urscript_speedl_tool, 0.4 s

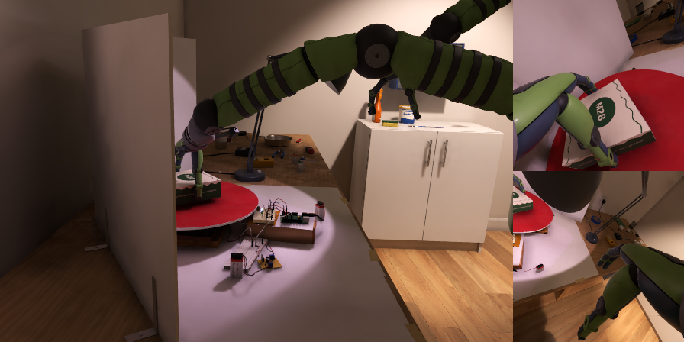R 396 148 1216, 0 100 0, -69 0 72, 118, tips 15 -28 141, 23 110 144, 6 110 144. L -176 336 1080, -11 98 16, 59 20 -79, 118, tips 15 26 140, 23 -111 142, 6 -110 144. Camera 454, 1 26 96, 100 -3 0

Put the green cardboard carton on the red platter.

speedl(in_tool([0.000, 0.000, 0.000, 0.00, 0.00, 0.00]), a=5) # right
rq_move(0) # right
set_thumb([0.000, 0.000, 0.000]) # right
set_index([0.000, 0.000, 0.000]) # right
set_middle([0.000, 0.000, 0.000]) # right
speedl(in_tool([0.002, 0.000, -0.001, 0.01, 0.01, 0.00]), a=5) # left
rq_move(23) # left
set_thumb([0.003, 0.002, 0.001]) # left
set_index([-0.002, 0.000, 0.003]) # left
set_middle([0.000, 0.000, 0.000]) # left
